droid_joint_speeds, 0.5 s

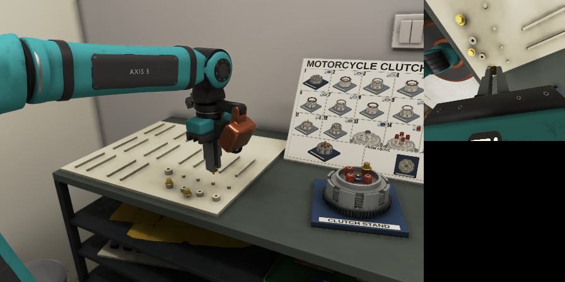R joints 24 -19 119 0 81 90, 424 -157 947, 0 0 -100, 92 -40 0, 11. Camera -292 -443 1312, 86 35 -37, 35 -94 -6

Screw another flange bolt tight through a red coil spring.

[0.22, 0.10, -0.18, 0.00, 0.08, -0.93, 1.00]
